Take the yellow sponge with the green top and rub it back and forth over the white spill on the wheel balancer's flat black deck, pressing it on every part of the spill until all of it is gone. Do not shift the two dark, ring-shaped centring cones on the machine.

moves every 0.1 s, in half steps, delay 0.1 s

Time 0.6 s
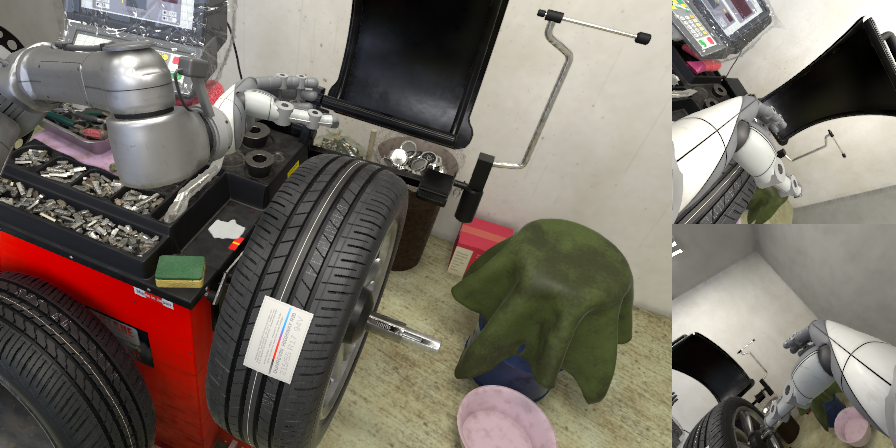C542 R563634272476502597592470524104t509490633i525612635m507613635r489613631e496651150 L500586407596509526527485405089t510502634i525397636m506397635r489396631e391601414

L442562511502506536500t500501500i500499500m500501500e441550498
L444562510504506535500t500491501i500505501m500504500e445542492
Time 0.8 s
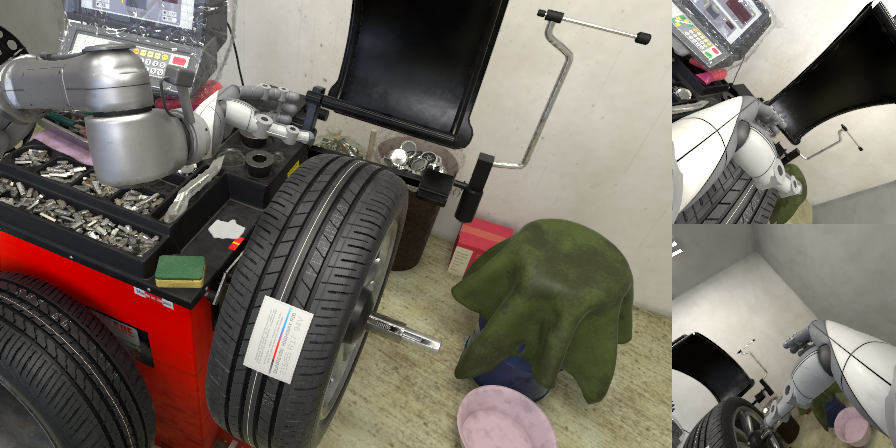C542 R563634272476502597592470524104t509490633i525612635m507613635r489613631e496651150 L495592408595519525527488404086t510501634i525399635m506399635r489398631e388604414

L445564507504506535500t500498500i500501500m500501500e446538490
L447566509502506536500t500495500i500503500m500502500e445534488
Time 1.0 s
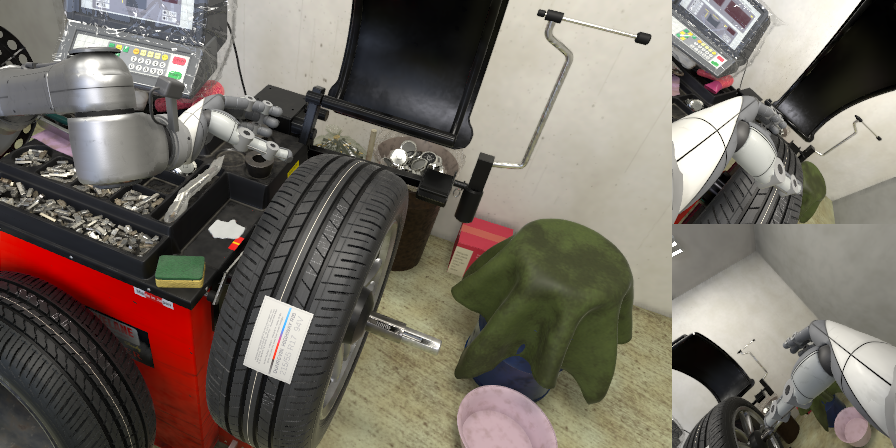C542 R563634272476502597592470524104t509490633i525612635m507613635r489613631e496651150 L489600409592531523526493404082t511498634i525400636m506400635r489398631e381609413

L449566508502506536500t500486500i500508500m500504500e451528485
L450566510504506535500t500502500i500499500m500499500e458540487
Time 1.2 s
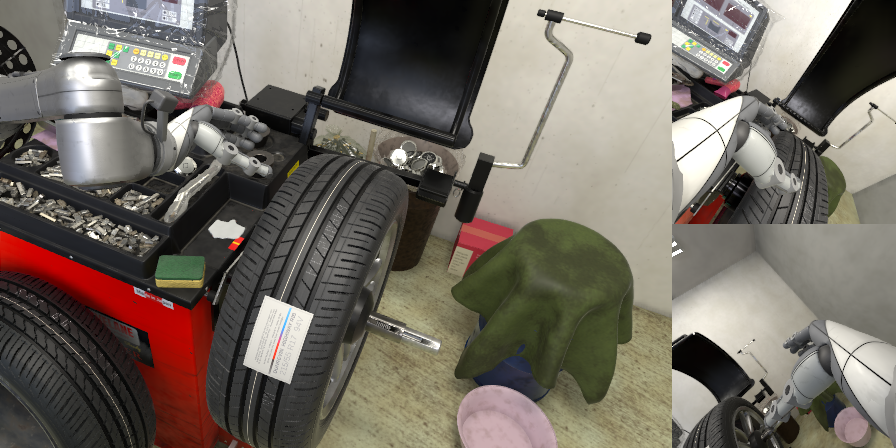C542 R563634272476502597592470524104t509490633i525612635m507613635r489613631e496651150 L481610410586546520524499403076t511494634i525402636m506401635r489398631e372615411

L452568509504506535500e464546486
L454570508502506536500e465530484
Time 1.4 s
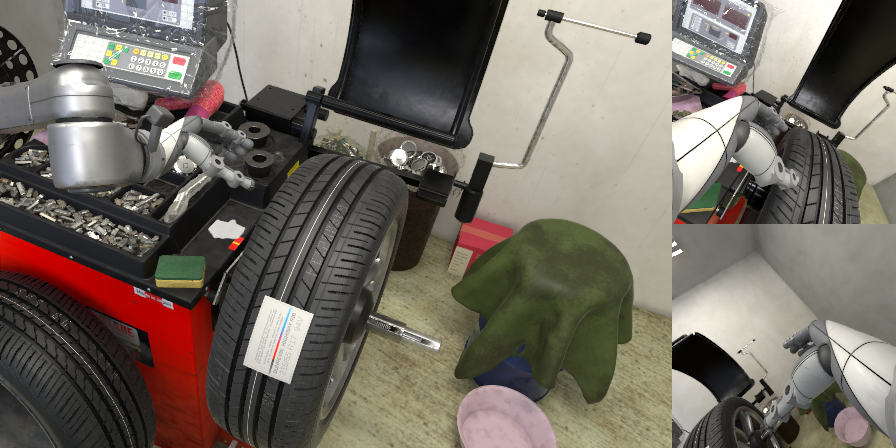C542 R563634272476502597592470524104t509490633i525612635m507613635r489613631e496651150 L477616411582554520522502402074t512492635i525403636m506402635r489398631e370618410

L455572507502506536500e462512481
L455572507504506535500e469526482
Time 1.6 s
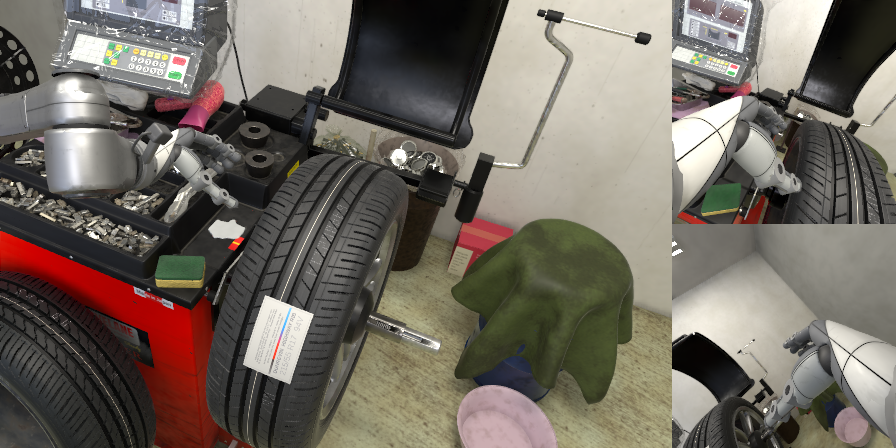C542 R563634272476502597592470524104t509490633i525612635m507613635r489613631e496651150 L472625412574565518519505402082t511498634i525400636m506400635r489398631e366622408

L457572507504506535500e472530485
L460574508502504536500e476512488
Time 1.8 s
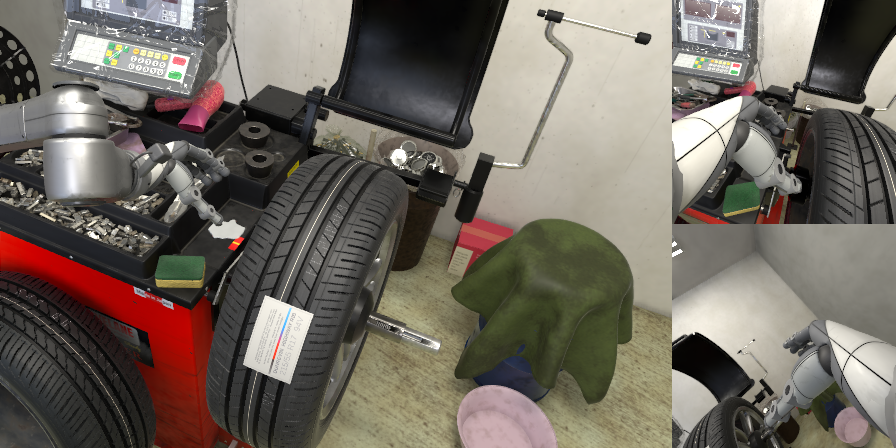C542 R563634272476502597592470524104t509490633i525612635m507613635r489613631e496651150 L466636413563576517515510402083t511499634i525400636m506400635r489398631e360627405

L462576507502504536500e481516490
L463576504504506535500e489520489
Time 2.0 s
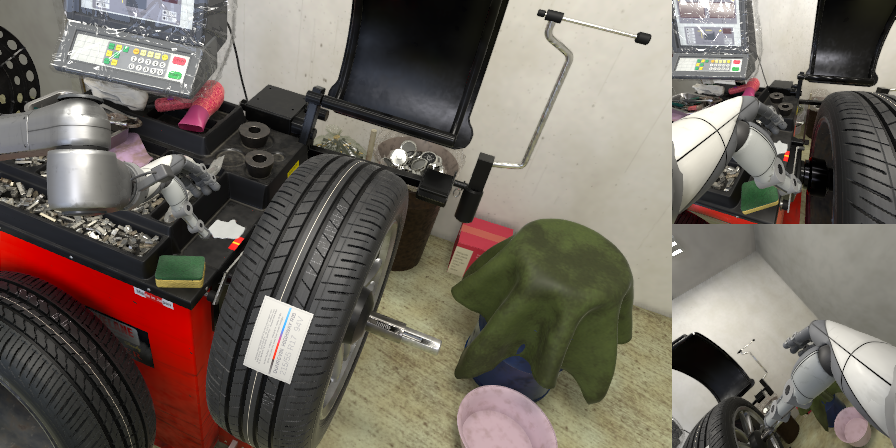C542 R563634272476502597592470524104t509490633i525612635m507613635r489613631e496651150 L461645414552584517512512401083t511499634i525399636m506400635r489398631e357629404

L467574505503506533500e486504493
L469572504502504532500
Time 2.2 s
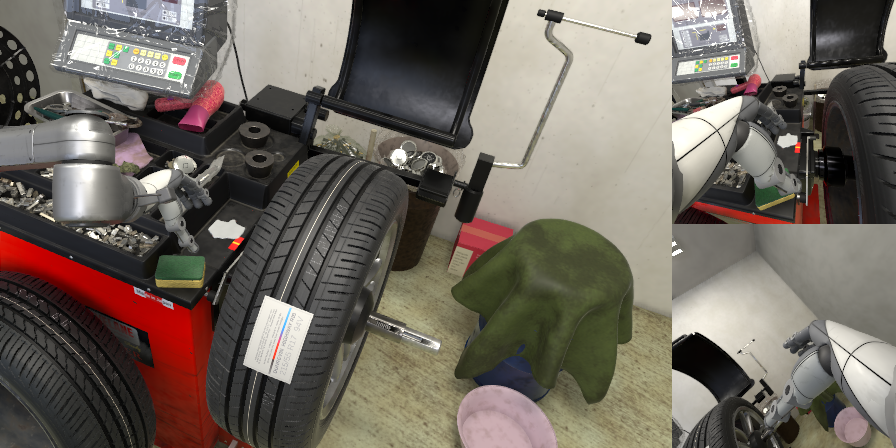C542 R563634272476502597592470524104t509490633i525612635m507613635r489613631e496651150 L458652414544588517508514401083t510499634i525399636m506400635r489398631e356630403

L476558503502504527500
L484540502501502519500
